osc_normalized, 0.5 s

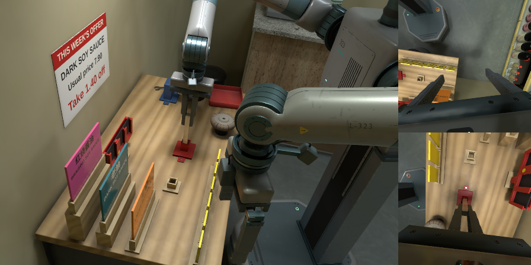R 572 -55 135, 0 0 -100, 96 -29 0, 15. L 544 460 284, 0 0 -100, 0 100 0, 128. Camera 708 827 804, -16 -77 -62, -99 11 11

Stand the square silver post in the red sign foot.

[-0.003, 0.000, -0.078, 0.000, 0.000, 0.000, 0.99, 0.000, 0.000, 0.000, 0.000, 0.000, 0.000, -1.00]
